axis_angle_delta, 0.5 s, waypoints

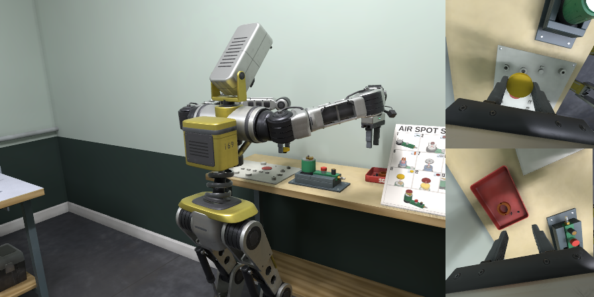R 544 -327 153, 0 0 -100, -100 8 0, 50. L 453 44 107, 0 0 -100, -100 -5 0, 48. Base. Camera -975 -908 536, 71 67 -23, 67 -74 -6

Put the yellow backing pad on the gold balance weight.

right position: 0.0 0.0 0.0
left position: -5.1 -12.3 3.8; rotation: 0.42 0.90 0.07 0.1; gripper: 4.0
base: 0.0 0.0 0.0
